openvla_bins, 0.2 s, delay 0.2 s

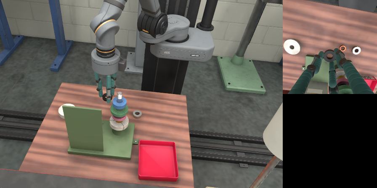R -136 4 976, -7 73 67, 68 -46 57, 38. Base. Camera 1499, 8 -74 -67

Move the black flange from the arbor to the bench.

126 146 145 128 128 128 61 128 128 128
